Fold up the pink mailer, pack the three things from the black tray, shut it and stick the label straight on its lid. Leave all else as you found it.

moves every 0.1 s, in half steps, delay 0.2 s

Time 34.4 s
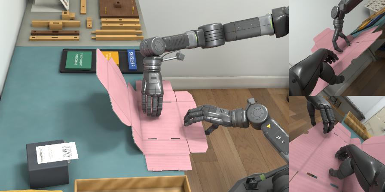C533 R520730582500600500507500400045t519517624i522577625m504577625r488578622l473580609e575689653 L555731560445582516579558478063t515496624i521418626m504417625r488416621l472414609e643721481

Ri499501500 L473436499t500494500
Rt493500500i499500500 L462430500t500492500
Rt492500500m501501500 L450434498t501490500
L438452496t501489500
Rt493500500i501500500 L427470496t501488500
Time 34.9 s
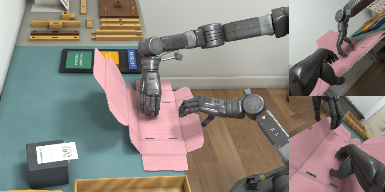C533 R519730582500600500506500400045t517517624i520577625m503577625r488578622l473580609e575689653 L548719559445582516579557477064t514496624i521417626m504417625r488416621l472414609e632715481

L424494495t501487500e459482514
L425512496t501487500
Rt498500500i502501501 L448516497t502489500
Rt499500500
hold
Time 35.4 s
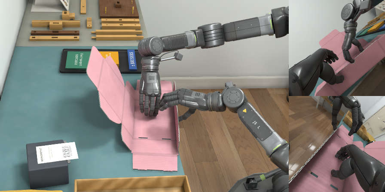C533 R519730583499600500506500400046t512516624i520577625m504577625r488578622l473580609e575689653 L529716557445582516579557477055t515487624i521417626m504417625r488416621l472414609e623711484

Rt500501500 L499500502t500495500
Rt501501500 L528492505
L565480508t500496500
Rt502501500 L587484492t501498500
L591496470t501500500
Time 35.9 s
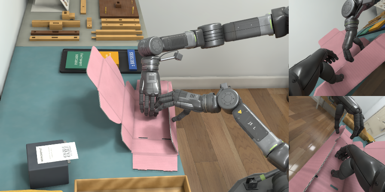C533 R519730583500600499506499400046t512516624i521577626m504578625r488578622l473580609e575689653 L533715557445582516579557477053t515485624i521417626m504417625r488416621l472414609e625712483

Rt503501500i500501500 L572506444t500502500e575476435
L548512423t499505500
L523516408
Rt504501501 L508516408
L501510437
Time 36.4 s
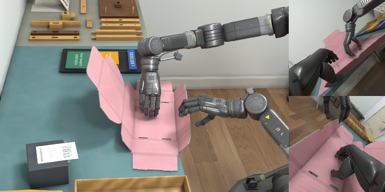C533 R519730583499600499507499400046t512516624i521577625m504577625r488578622l473580609e575689653 L551716542445582516579558478056t515488624i521417626m504417625r488416621l472414609e645705467

Rt505502501 L500504475t500501500
hold
Rt506502500
hold
Rt507502500i499501500
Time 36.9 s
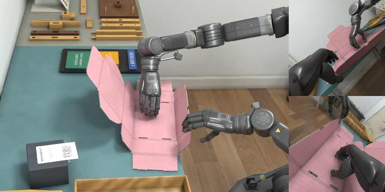C533 R519730583499600500507500400046t513516625i522577625m504578625r488578622l473580609e575689653 L551718533445582516579558478057t515489624i521417626m504417625r488416621l472414609e650700463

Rm500499500 L499498504
hold
hold
Rt507502500
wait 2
R506518506501498498500 L508498526
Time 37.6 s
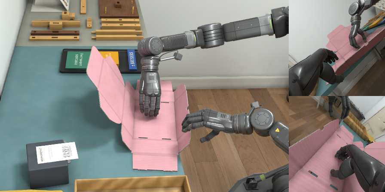C533 R519730583499600500507500400045t515517624i521577625m504577625r488578622l473580609e575689653 L551718533445582516579557478057t515489624i521417626m504417625r488416621l472414609e650700463

R508518507501494498500t505501501 L515500548
R508518507501492498500 L511500561
R510518508501492498500t504500501 L500500561
R512518508501490498500 L494500561e457536540
R512518508501490498500 L494500561e455534544
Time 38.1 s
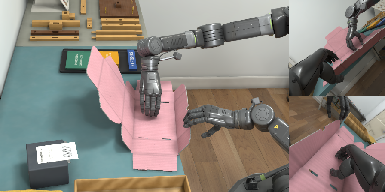C533 R519730583499600500513500401044t516518625i520578625m504577625r488578622l473580609e574688652 L552718545445582516579558478057t515489624i521417626m504417625r488416621l472414609e645708469

R510518508500492500500t504498500i501499501m500501500 L492500561e458534549
R511518506499492497500t503498500 L493500559e462532548
R510518508 L496500537e477518530
Rt502498500i502499500 L499498515e492506512
Le499500502
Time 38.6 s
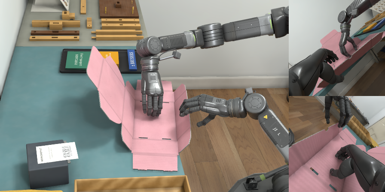C533 R520730583499600499520499402045t516518624i520578626m504577625r488578622l473580609e574688652 L550718559445582516579557478057t515489624i521417626m504417625r488416621l472414609e635716480

L502498501
R506518506i501498500
Rt503498501
R506516506 L499478491499500497500
R506510506t503497501 L495442471498504495500
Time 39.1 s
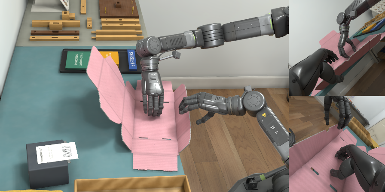C533 R521730583500600499520499402045t515517624i521577625m504577625r488578622l473580609e574688652 L550718559445582516579558478057t515489624i521417626m504417625r488416621l472414609e635716480

R504504508 L476428454496506492500
R504498508 L448448442496504492500
R502494505500504500500 L426474439497502490500
R497490503500510500500t501498500 L416490437497502490500e476452483
R493490502500514500500t498501500 L412506442497500490500e472462495
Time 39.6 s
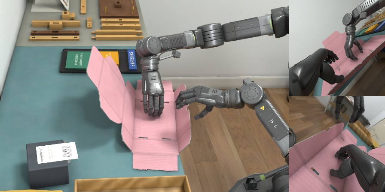C533 R521730584500600500520500402047t518515625i522576626m504577625r488578622l473580609e574688652 L542707548450585516581552474057t515489624i521417626m504417625r488416621l472414609e629702473

R491494501500518500500i499501500 L411528452497500490500
R491496501499520502500t498502499 L415546464498500493500
R491498501500520500500 L419562472498500493500
R492500499500518500500e500496506 L438568483498500495500
R494502500500516500500t499500500 L468566493
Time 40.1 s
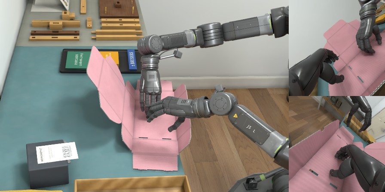C533 R518729584500600500503500400046t516516624i521577626m504577625r488578622l473580609e575688655 L517716533459590514586543472057t515489624i521417626m504417625r488416621l472414609e621697475

R497504501499510502500 L493556502
R501506503 L501540503
R503506503500498500500 L508524503500496500500
R504504501498492499500 L520518503498492499500
R506504500500490500500 L528516505498488499500
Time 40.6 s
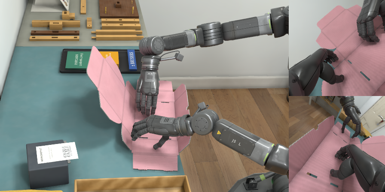C533 R517730584499600500495500400046t515516624i521577626m504577625r488578622l473580609e575689656 L513727532459590513586543472056t515488624i521417626m504417625r488416621l472414609e620701478

R508502503500488500500i501500500 L532512505501488498500t502508501
R509502503501486498500 L534510505501488498500t503512501
R509502503501486498500 L533508503500486500500t503514501
R508502503500490500500 L527508503500488500500t503516501
Ri500501500 L516510503t503517501
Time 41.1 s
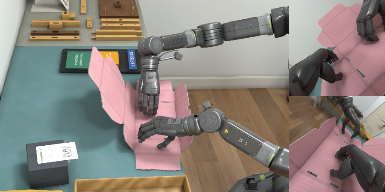C533 R518730584500600500505500400046t515516624i521577625m504577625r488578622l473580609e575688654 L519728533458590509588543481049t513481624i521417626m504417625r488416621l472414609e625706478

L508510503t503518500
Lt503519500
Lt503519500
R502502501500498500500 L509512503499498497500t503520499
R504502499500494500500 L516514503499496497500t503520499
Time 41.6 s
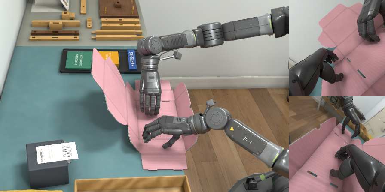C533 R519730584500600500508500400045t515517624i521577625m504577625r488578622l473580609e575688654 L521727532457590508589543484052t515484624i521417626m504417625r488416621l472414609e626707478

R504502499500492500500 L522514503501492498500t502520499
R506502500500492500500 L525514502501492498500e513510498
R506506500500494500500 L518496504t501520499e504496493
R504514501 L507462504498506499500
R504518501t500501501 L513432513501510503500
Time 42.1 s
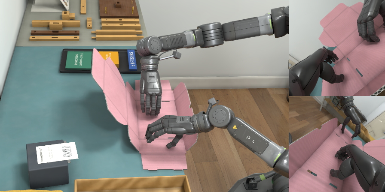C533 R520730584500600500513500401046t515516624i521577625m504577625r488578622l473580609e574688653 L524727533458590506590543488056t517488624i521417626m504417625r488416621l472414609e627708478

L535418527501508509500t499494500
R503518503 L560430542502504511500t498486501
Rt500502500 L572442550502504511500t498486501
Ri500502500 L577458558502506511500
Rt500503500 L578480567502508511500
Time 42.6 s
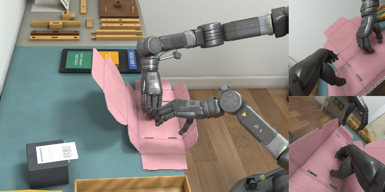C533 R520730583500600500514500401047t515515625i521576625m504577625r488578622l473580609e574688653 L533710539453588509586548484063t516495624i521417626m504417625r488416621l472414609e628704475

L575502570502510511500e514532513
Rm500499500 L565520569503510510500t500499500e517538518
L540542556502508507500e519542524
Rt501503500 L507564541e521542526
L490560522
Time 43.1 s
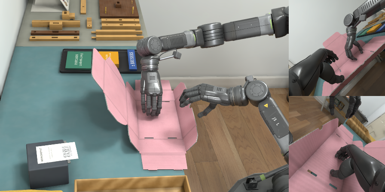C533 R520730584500600500514500401046t515516625i521577625m504578625r488578622l473580609e574688652 L552711558445582515579557478058t515490625i521417626m504417625r488416621l472414609e632713479

Ri500501501 L491530508
Rt501503500
Rm500499501
Rt501504499m500500501
hold
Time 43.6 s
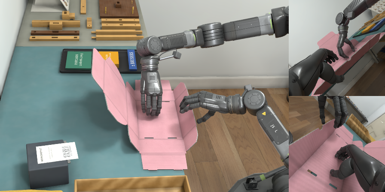C533 R520730584500600500514500401046t515516625i521577626m504577625r488578622l473580609e574688653 L551719561445582515579557478058t515490625i521417626m504417625r488416621l472414609e634717482

Ri500502500m500501499
Rm500501500 L500498500
Rm500501500
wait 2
Rt500503500 L471486492500506500500
Rt500503501 L441472486500510500500
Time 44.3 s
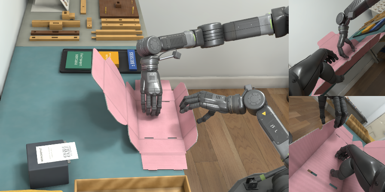C533 R520730584500600499514499401045t515517624i521577625m504577625r488578622l473580609e574688653 L551719560445582515579557478058t515490625i521417626m504417625r488416621l472414609e634717482

L426470487
L424480493
L425500497e461484514
L429516497t498497500
Rt501502500 L456514498t498495500
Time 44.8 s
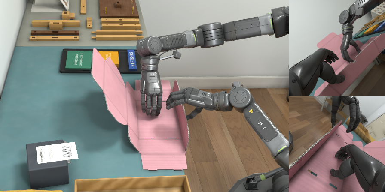C533 R520730584500600500514500401045t515517625i521578625m504577625r488578622l473580609e574688652 L535714558446582518578557474061t516493625i521417626m504417625r488416621l472414609e624710482

L481506500
Ri501500500 L496500501t498493499
L506498500t498492499
Rt501501500 L539490503
L574482500t499494500
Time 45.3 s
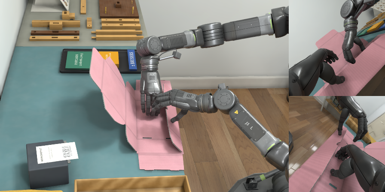C533 R519730583499600500514500401045t515517624i521578625m504577625r488578622l473580609e574688652 L527716558446582518578557474060t515492624i521417626m504417625r488416621l472414609e622710484

L590488484
Ri500499500 L585498462
L564508437t500501500
Rt501501500 L541512419t501504500
L517516408e573444434
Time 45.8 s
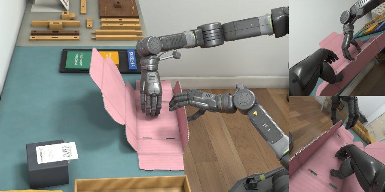C533 R519730583499600500514500401045t515517624i521578625m504577625r488578622l473580609e574688653 L546714550445582518578557474053t514485624i521417626m504417625r488416621l472414609e636709473

Rt502501500 L505516413
L500510445
Ri501499501
hold
hold
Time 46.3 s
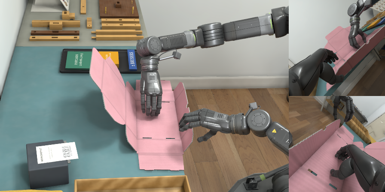C533 R519730583499600500514500401045t515516624i521577625m504577625r488578622l473580609e574688653 L549718533446582518578557474057t515489624i521417626m504417625r488416621l472414609e649699463

hold
hold
Rt502501501 L501500503
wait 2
L501498503
Ri500500499
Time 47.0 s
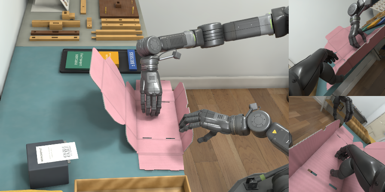C533 R519730583500600499514499401045t515517625i521577626m504577625r488578622l473580609e574688652 L549718533446582518578557474057t515489624i521417626m504417625r488416621l472414609e649699463

L500498506
R504512506t502501500 L498494525493490496500
R504506506 L493492544486478491500
R502498505 L491492556483472488500
R503494503498502499500m500499500 L492498554484474484500
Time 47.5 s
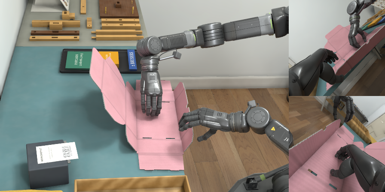C533 R520730583500600500514501401045t515517625i521577625m504578625r488578622l473580609e574688653 L548718537447584510581554478057t515489624i521417626m504417625r488416621l472414609e643704467

R501490503500508500500 L495520545486480478500
R497492501500516500500t499499499 L495546532489488475500
R496496501499518502500 L500558519494494481500
R497502501500516500500 L506554508498498489500e503512510
R500504500498510499500 L516540503e513508498
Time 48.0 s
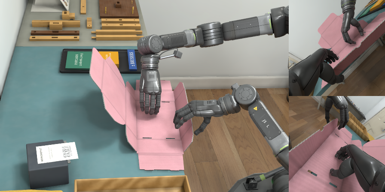C533 R519729584500600500505500400045t516517624i521577625m504577625r488578622l473580609e575688655 L546726547463593494592536486057t515489624i521417626m504417625r488416621l472414609e627713482

R500508500 L520524503
R502506501500498500500 L520510505500498500500
R504502501502494501500 L518502508500494500500
R504502501500492500500m500501500 L516500510500492500500
R504502501500492500500t499500501 L518500510500492500500
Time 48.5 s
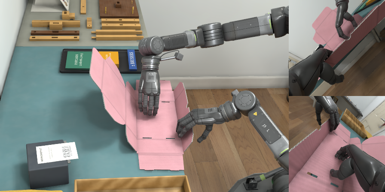C533 R519730584500600500503500400045t516516624i521576625m504576625r488578622l473580609e575689655 L551732548465593493593534489057t515489624i521416626m504417625r488416621l472414609e630715483

R504502501500492500500i500501501 L518500510500492500500
R504502501500492500500 L515498512500492500500
L510498508
Li500503499
hold
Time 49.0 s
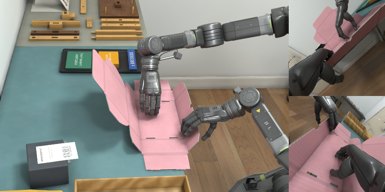C533 R519730584500600500508500400045t516517625i521577626m504577625r488578622l473580609e575688654 L554732550465593491594534495058t515489624i521415626m504417625r488416621l472414609e629718486

hold
Ri499500499 Li500503500
Rt498499499 L500496500
R502510501 L490476492501504504500i500504500
R502518501 L477454481501506509500
R501520503t498500500 L481432468502506518500i500500501
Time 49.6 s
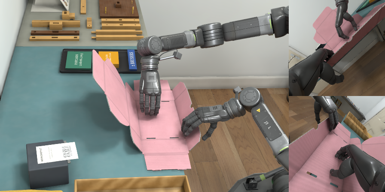C533 R519730584500600500508500400045t516517624i520577625m504577625r488578622l473580609e575688654 L554732550465593491594534494057t515489624i521417625m504417625r488416621l472414609e629717485

Rt499503500i501500500 L493430459502508526500i500498500e526466448
Rt500509500i500497500m500499500 L497456453506516525500i500498500
Rt500514499i500494500m500497500 L495490452513524517500
Rt500515499 L496512456515530512500
Rt500513499 L494514462516530510500
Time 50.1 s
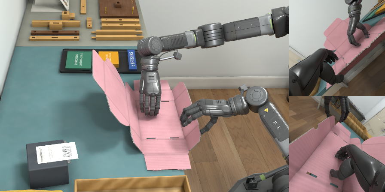C533 R519730584500600500508500400045t516516624i521576625m504577625r488578622l473580609e575689653 L550718540449586498585551486057t515489624i521417625m504417625r488416621l472414609e639708471

Rt500507499i500496500 L471504475511522506500
Rt500502500i500498500m500501500 L441492488505510504500
Rt500499500i501500500m500502500 L426484506
Rt500498500 L428482520
Rt499497500i500501500 L442476539500500500500t500499501
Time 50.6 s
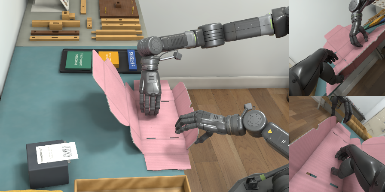C533 R519730583500600499508499400036t516523624i521574625m504575625r488578622l473580609e575689653 L542719534445582516578557477058t515490624i521417625m504417625r488416621l472414609e642702467

Rt499496501i500502501 L462474557e438508538
Rm500501501 L484478573e446514541
Rt499496501 L501484577t500497500
L518496578
L527506570
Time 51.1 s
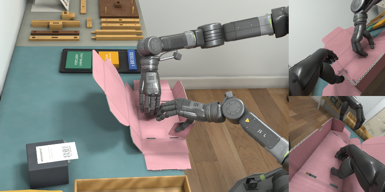C533 R519730583500600499508499400037t516522623i521573625m504576625r488578622l473580609e575689653 L531714546445582516579557476059t514491625i521417625m504417625r488416621l472414609e627706477

L520508545t502498500
Rt499495501
Rm500501500
Ri500503500 L499500496
L475500468498494493500t501501500
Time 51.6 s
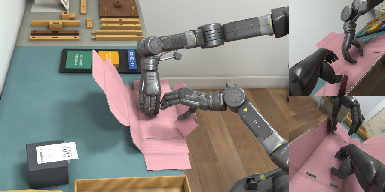C533 R519730583500600499508499400037t516522623i521573625m504576625r488578622l473580609e575689653 L534715558445582516578557477056t515488625i521417625m504417625r488416621l472414609e624710482

L447500433496488486500
L438502411496484480500
L445508407497480478500t500501500
L462512415496476473500e483464488
L475514424497474472500e482468492
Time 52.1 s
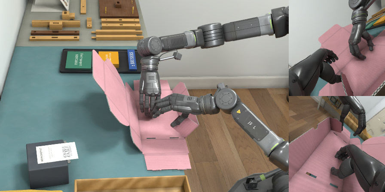C533 R519730583500600499508499400037t516523623i521574625m504576625r488578622l473580609e575689653 L525716543453588510586548483057t515489625i521417625m504417625r488416621l472414609e621703479

L484510431497474472500e482472498
L485508438497474472500
L468508447498478476500
L448516461498484482500
L444526491499490491500
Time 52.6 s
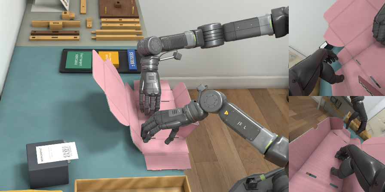C533 R519730583500600499508499400037t516523623i521574625m504576625r488578622l473580609e575689653 L519720523476597500597524504057t515489625i521417625m504417625r488416621l472414609e615696479

L457532526
L496524541
L539506541
L565488533
L571478533e520500477
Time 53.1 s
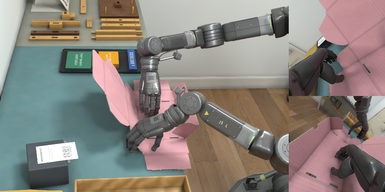C533 R519730583500600499509499400037t516523623i521574625m504576625r488578622l473580609e575689653 L511726525483598498598517510057t515489625i521417625m504417625r488416621l472414609e610698486

L556470547
L535468565
L509474579i501501501
L487484580
L471498579
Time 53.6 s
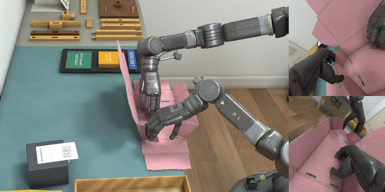C533 R519730583500600499508499400037t516523623i521574625m504576625r488578622l473580609e575689653 L525720539482598498598518510057t515489625i521417625m504417625r488416621l472414609e610698487

L463512570i501501500
L472514545
hold
L500498500500500500500
L503496497i500499499
